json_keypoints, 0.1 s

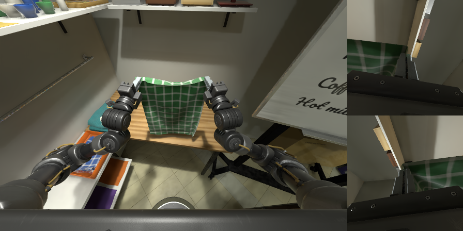R 593 -150 550, 97 20 15, 16 0 -99, 2. L 589 157 550, 96 -21 15, -16 0 99, 2. Base. Head 0 49. Camera 129 0 838, 66 0 -75, 0 -100 0
{"right": {"points": [476.7, -174.8, 531.4, 591.0, -150.4, 561.0, 594.5, -150.3, 538.9]}, "left": {"points": [473.4, 182.4, 531.1, 587.4, 156.7, 560.5, 590.9, 156.7, 538.9]}, "base": [0.0, 0.0, 0.000], "head": [0.000, 0.852]}

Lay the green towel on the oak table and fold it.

{"right": {"points": [470.7, -177.9, 548.8, 583.7, -153.4, 583.6, 588.4, -153.3, 559.2]}, "left": {"points": [471.2, 178.3, 549.6, 584.5, 153.6, 581.9, 588.4, 153.6, 562.3]}, "base": [-0.1, 0.0, 0.000]}
